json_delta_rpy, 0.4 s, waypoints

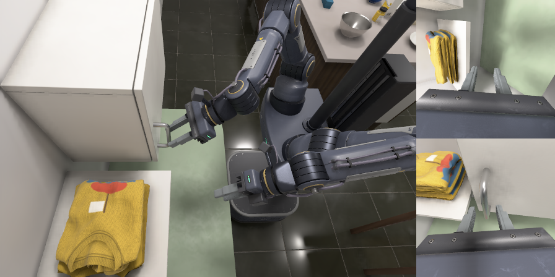R 569 209 1175, 80 16 -58, 20 -98 1, 41. L 430 369 1136, 75 2 -66, -66 -2 -75, 33. Base. Camera 532 553 1735, -10 -51 -85, -100 5 9

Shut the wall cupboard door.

{"right": {"position": {"x": -31.4, "y": -7.0, "z": 21.2}, "rotation": {"roll": -0.1, "pitch": 0.1, "yaw": 0.0}, "grip": 0.45}, "left": {"position": {"x": 0.1, "y": 0.1, "z": -0.1}, "rotation": {"roll": 0.0, "pitch": -0.1, "yaw": 0.0}}, "base": {"forward": 0.2, "left": 0.1, "turn_left": 0.0}}
